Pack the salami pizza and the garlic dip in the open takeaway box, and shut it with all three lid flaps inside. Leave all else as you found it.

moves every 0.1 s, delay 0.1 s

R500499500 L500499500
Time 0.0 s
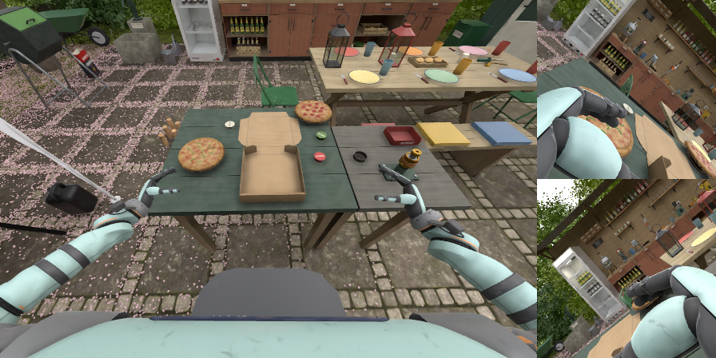C554 R578602321411498545545493589081t513490603i518589604m503590605e625585214 L424619336589503545545492411081t513510603i518411604m503411605e376590232

B500501499
B499505497
B498510493
B498516490
B497521487
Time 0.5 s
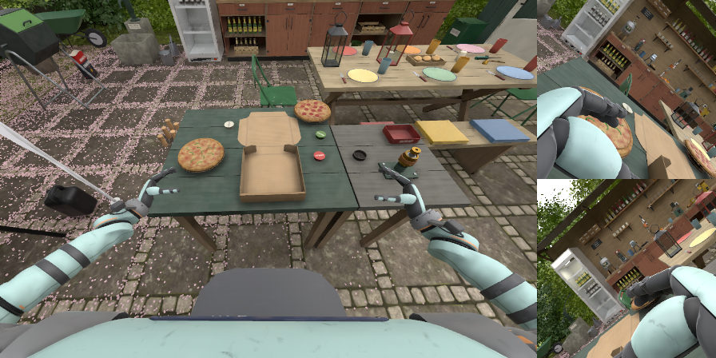C554 R578602321411498545545493589081t513490603i518589604m503590605e625585215 L423618336589503545545492411081t513510603i518411604m503411605e375590231

R496497499 B496526484
B496530480
B496535477
B495539475
B494543473
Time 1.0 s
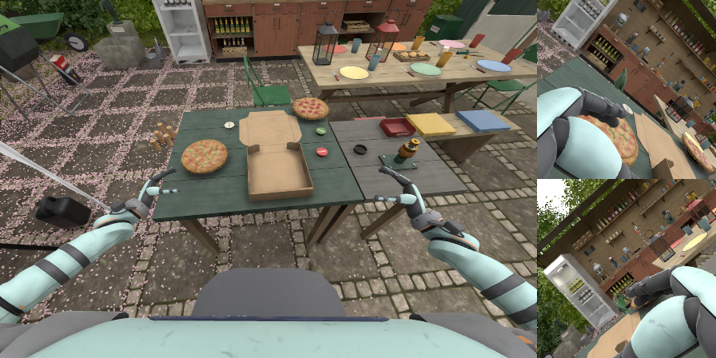C554 R578602321411498545545493589081t513490603i518589604m503590605e625585214 L424619336589503545545492411081t513510603i518411604m503411605e375590232

B494548470
L498499499 B493552467
B493555464
B493558462
B493561461
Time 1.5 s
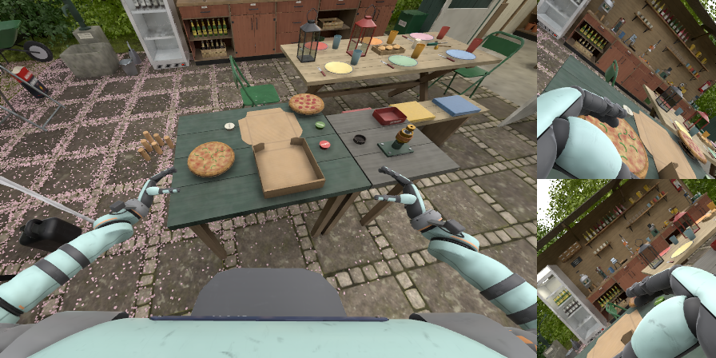C554 R578601321411498545545493589081t513490603i518589604m503590605e625585215 L424618336589503545545492411081t513510603i518411604m503411605e376590232

B492563460
B492565458
B492568456
B492570455
B492571455
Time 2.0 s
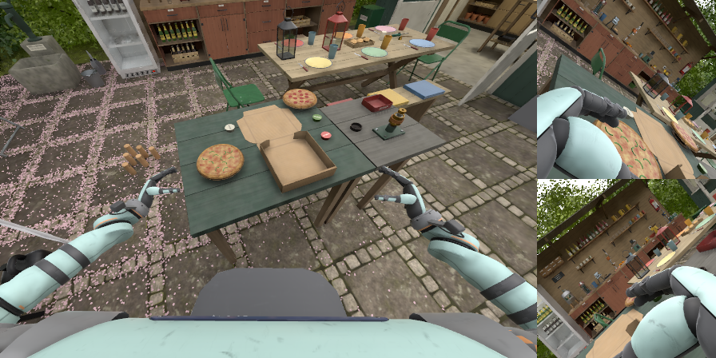C554 R578602321411498545545493589081t513490603i518589604m503590605e629585218 L424618336589503545545492411081t513510603i518411604m503411605e379590230

B492571455
B492572454
B492572454
B492571454
B492571454
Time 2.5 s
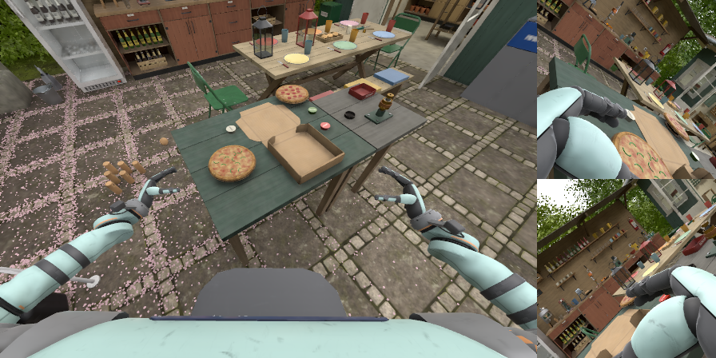C554 R578601321411498545545493589081t513490603i518589604m503590605e625585215 L424619336589502545545492411081t513510603i518411604m503411605e376590232

B491570455
B492569456
B492567457
B492565459
B493562460
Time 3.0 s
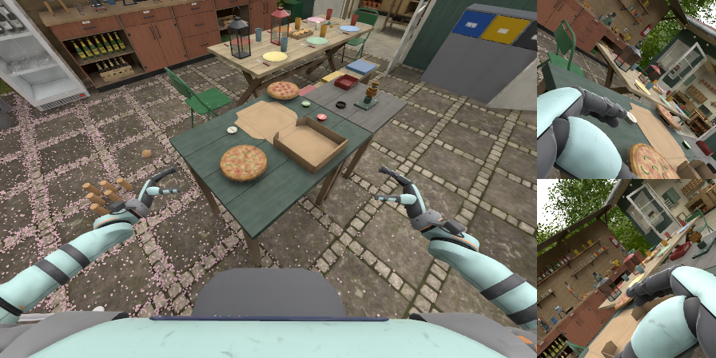C554 R578601321411498545545492589081t513490603i518589604m503590605e626585215 L424619336589502545545492411081t513510603i518411604m503411605e376590232

B493560461
B493556464
B493553466
B494550468
B494546471
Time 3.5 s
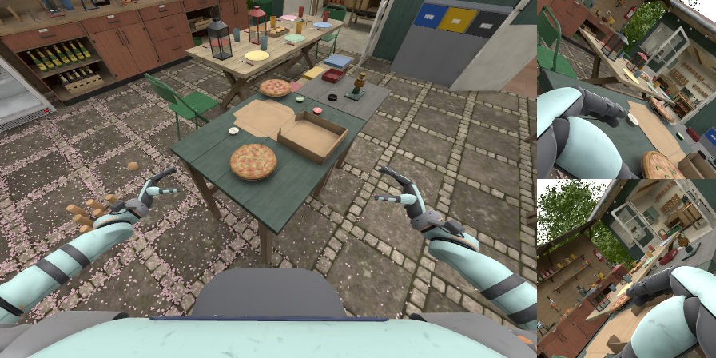C554 R578601321411498545545493589081t513490603i518589604m503590605e626585215 L424619336589502545545492411081t513510603i518411604m503411605e376590232

B494541474
B495537476
B496533479
B496528482
B497523485
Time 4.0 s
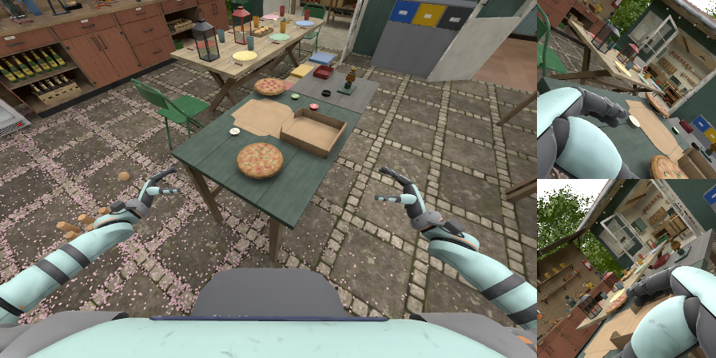C554 R578601321411498545545493589081t513490603i518589604m503590605e626585214 L424619336589502545545492411081t513510603i518411604m503411605e377590232

B498518488
B498513491
B498508495
hold
hold
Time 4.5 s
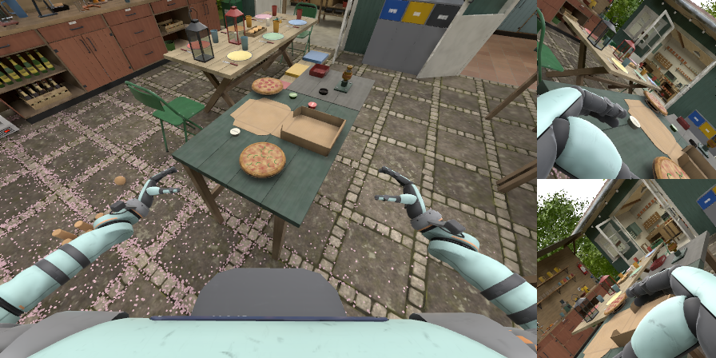C554 R578601321411498545545493589081t513490603i518589604m503590605e626585214 L424619336589502545545492411081t513510603i518411604m503411605e377590232

hold
hold
hold
hold
hold
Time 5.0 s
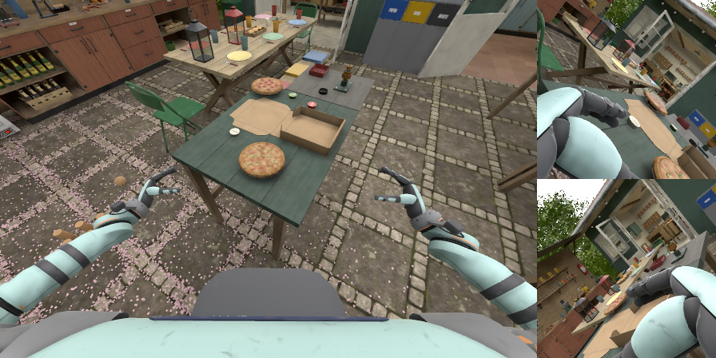C554 R578601321411498545545493589081t513490603i518589604m503590605e625585214 L424619336589503545545492411081t513510603i518411604m503411605e376590232

hold
hold
hold
B501502499
B502506497
B503511495
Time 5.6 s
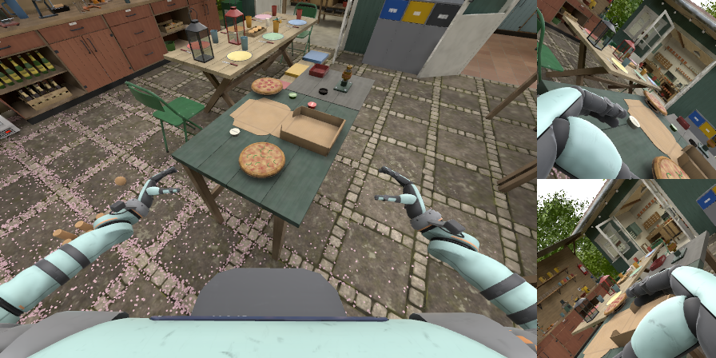C554 R578602321411498545545493589081t513490603i518589604m503590605e624585214 L424618336589503545545492411081t513510603i518411604m503411605e375590232

B504516492
B505520490
B506524488
B507529487
B509533485
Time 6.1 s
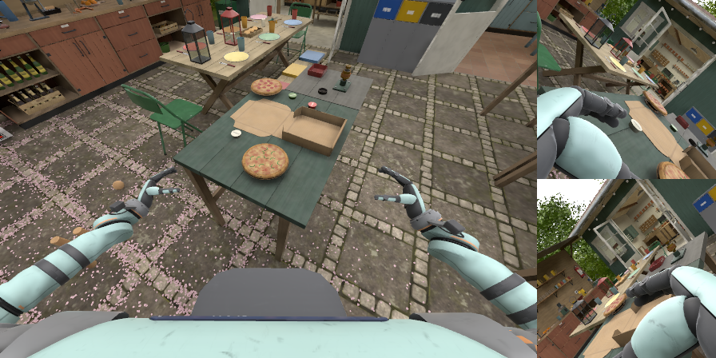C554 R578601321411498545545493589081t513490603i518589604m503590605e623585214 L424619336589503545545492411081t513510603i518411604m503411605e374590233

B510536482
B511540480
B512544479
B513547477
B514550475
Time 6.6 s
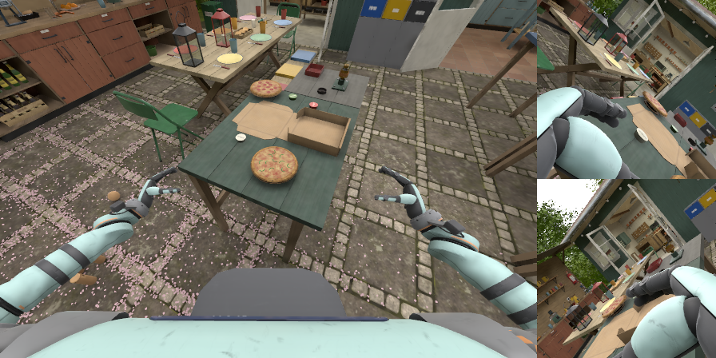C554 R578602321411498545545493589081t513490603i518589604m503590605e625585215 L424618336589503545545492411081t513510603i518411604m503411605e375590232

B515553474
B515556473
B516559471
B517561470
B518564469
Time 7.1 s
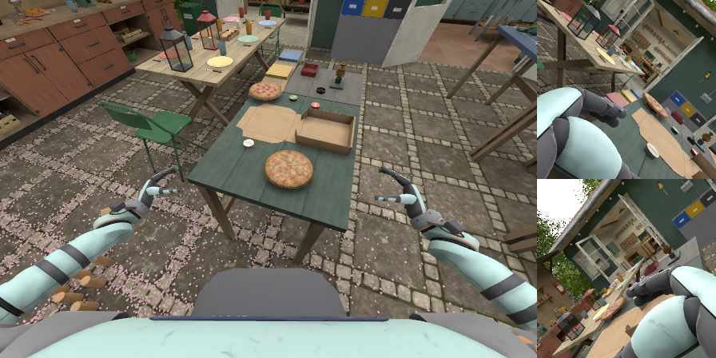C554 R578602321411498545545493589081t513490603i518589604m503590605e625585215 L424618336589503545545492411081t513510603i518411604m503411605e375590232

B519565469
B519566468
B519568467
B520569466
B520569466
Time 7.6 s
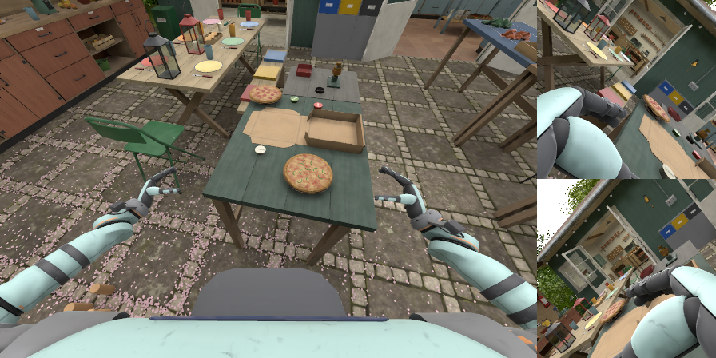C554 R578602321411498545545493589081t513490603i518589604m503590605e625585214 L424619336589503545545492411081t513510603i518411604m503411605e376590232

B520570466
B520571465
B520570466
B520569466
B520569466
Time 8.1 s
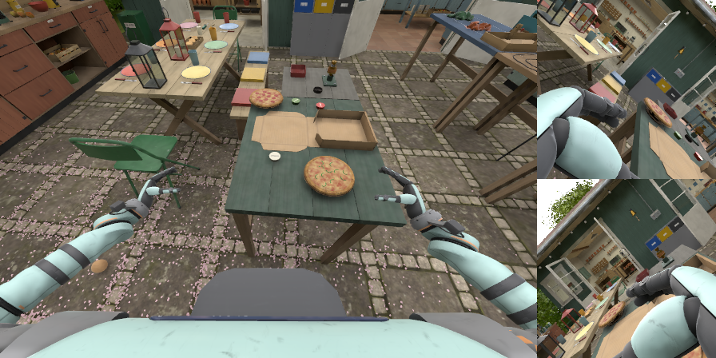C554 R578601321411498545545493589081t513490603i518589604m503590605e622585214 L424619336589502545545492411081t513510603i518411604m503411605e372590235

B519568467
B519567468
B519565468
B518563469
B517561470
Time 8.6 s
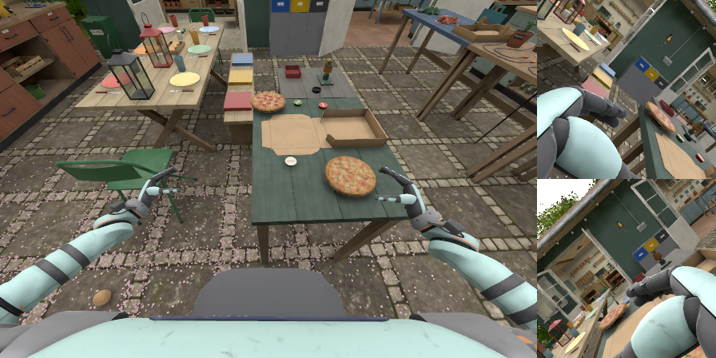C554 R578601321411498545545493589081t513490603i518589604m503590605e626585215 L424619336589502545545492411081t513510603i518411604m503411605e376590232

B516559471
B516556473
B515553474
B514550475
B513547477
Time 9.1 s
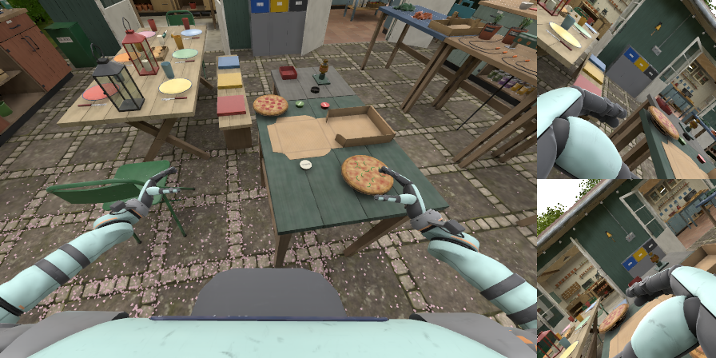C554 R578601321411498545545493589081t513490603i518589604m503590605e623585214 L424619336589502545545492411081t513510603i518411604m503411605e374590234

B512544479
B511540481
B510536483
B509533484
B508529486
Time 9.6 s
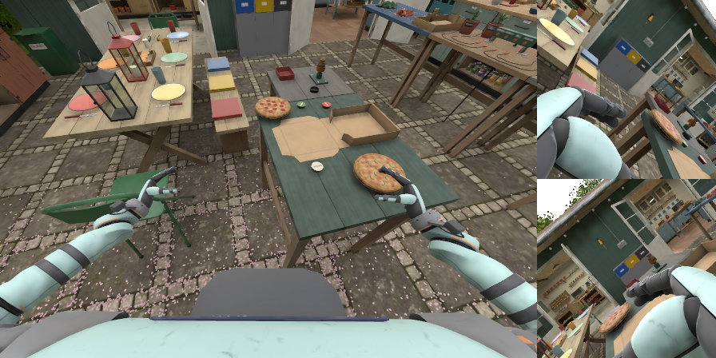C554 R578601321411498545545493589081t513490603i518589604m503590605e624585214 L424619336589502545545492411081t513510603i518411604m503411605e375590233

B506524488
B505519490
B504515492
B503511495
B502507497
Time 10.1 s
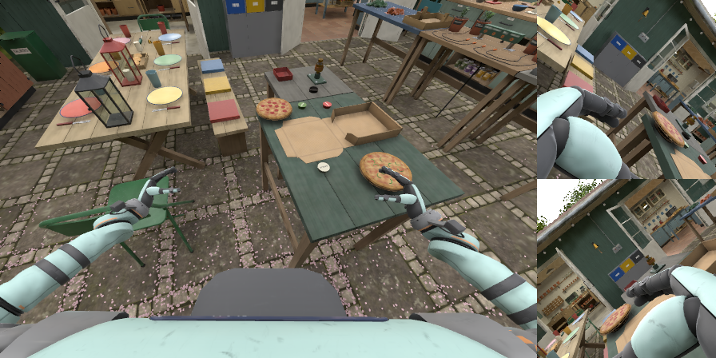C554 R578601321411498545545493589081t513490603i518589604m503590605e626585214 L424619336589502545545492411081t513510603i518411604m503411605e377590231

hold
B503504495
B508509488
B514514479
B520519471
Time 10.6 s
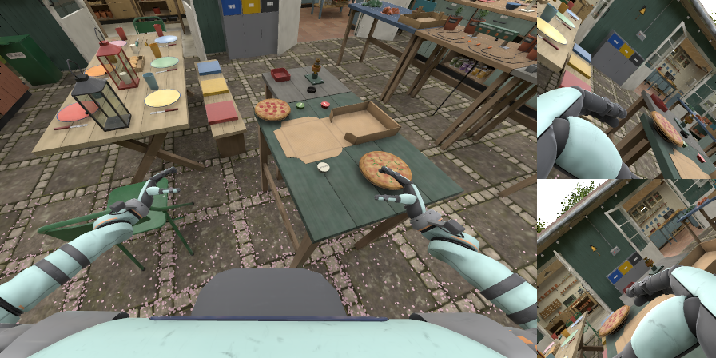C554 R577602321411498545545493589081t513490603i518589604m503590605e624585216 L423618337589503545545493411081t513510603i518411604m503411605e374590233

B526525464
B531530457
B536533450
B540536444
B543540440
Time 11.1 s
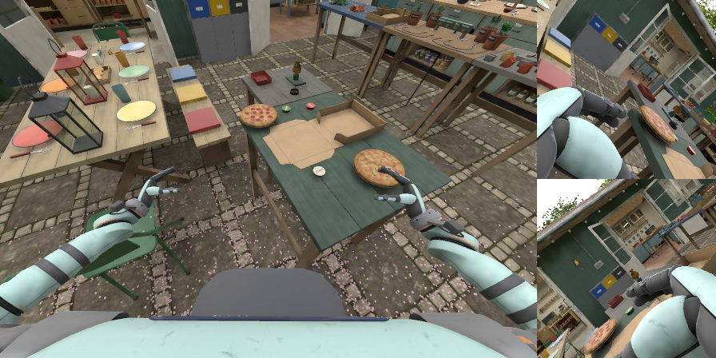C554 R578601321411498545545493589081t513490603i518589604m503590605e625585215 L424618337589502545545492411081t513510603i518411604m503411605e376590233

B546542436
B548544433
B550545431
B551546429
B551546429
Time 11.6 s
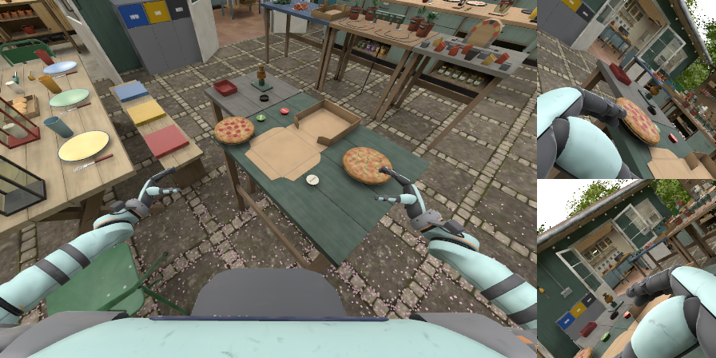C554 R578601321411498545545492589081t513490603i518589604m503590605e626585215 L424619337589502545545492411081t513510603i518411604m503411605e376590232

B551546430
B549545433
B547543435
B544540439
B540537444
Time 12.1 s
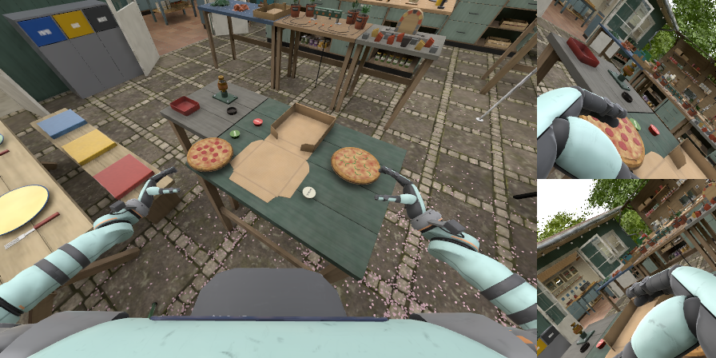C554 R578601321411498545545493589081t513490603i518589604m503590605e624585214 L424619336589502545545492411081t513510603i518411604m503411605e375590237

B536534449
B532530455
B527525462
B522520469
B516516477
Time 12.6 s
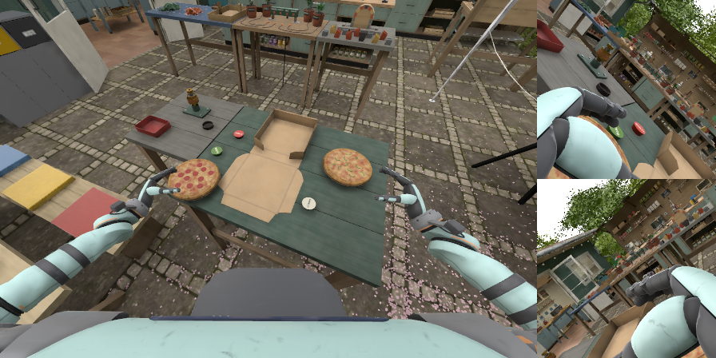C554 R578601321411498545545493589081t513490603i518589604m503590605e626585214 L424619336589502545545492411081t513510603i518411604m503411605e377590231

B510510485
B504504494
hold
hold
hold
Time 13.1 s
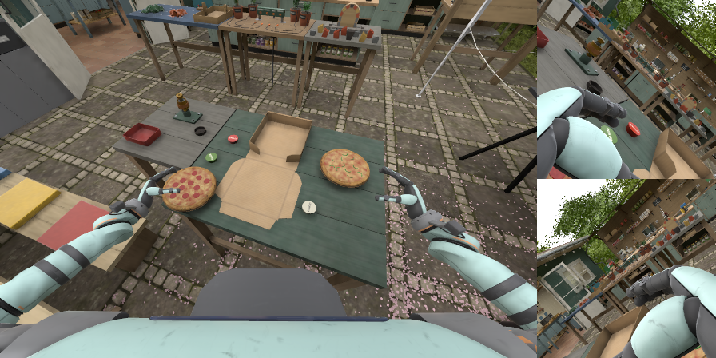C554 R578601321411498545545493589081t513490603i518589604m503590605e626585213 L424619336589502545545492411081t513510603i518411604m503411605e376590231

hold
hold
R487497502501499498500 L495491507501499507500
R473494502502498496500 L492481513501497514500
R458492502503496493500 L489475521500494521500
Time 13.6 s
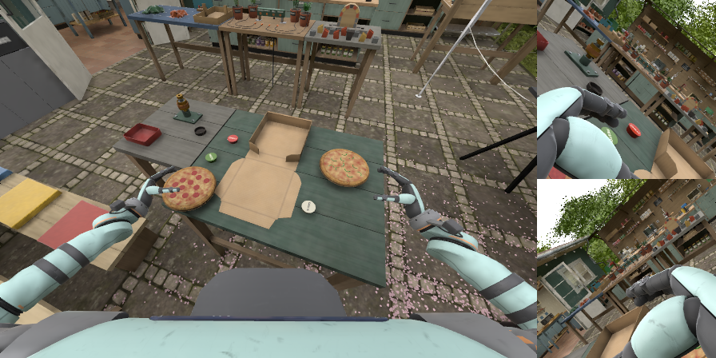C554 R574601321410499544544491589081t513490603i518589604m503590605e624588215 L423616338588509546547496412081t513510603i518411604m503411605e375589232

R445492503503494491500 L486474527499491526500
R439493505503493490500 L484481529497488524500
R437494505503493490500 L484491528495486520500
R437495505503493489500 L488497522490488518500
R438497505503493489500 L493499514484491516500e495490525
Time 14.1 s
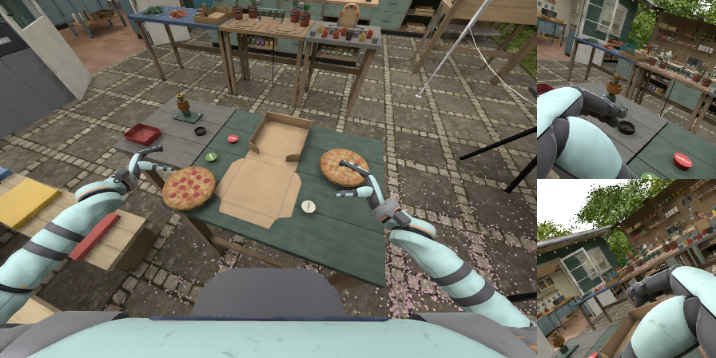C554 R546598323407511535533480592081t513490603i518589604m503590605e615602224 L415609352569543558559513421081t513510603i518411604m503411605e379594237

R438499504503493488500 L496500510482494514500
R437501504503493487500e469521540 L496500509481496513500
R437503504505492485500e469516543 L496502509479497513500
R438505504508491483500e468512544 L496503510478498512500
R438507504509491482500e468507546 L496504510477499511500
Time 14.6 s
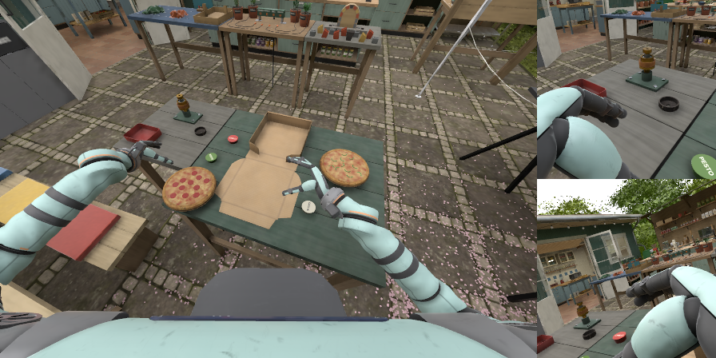C554 R507600326409533524512466593081t513490603i518589604m503590605e593618248 L411611359545579541566501425081t513510603i518411604m503411605e376582258

R438508504510491480500 L496504510475500510500
R439510503512491477500 L496505511472502508500
R439512502513491475500 L496506511470504506500
R439514503514490473500 L497505509471504502500
R439515502515490471500e455479548 L498504507474502500500
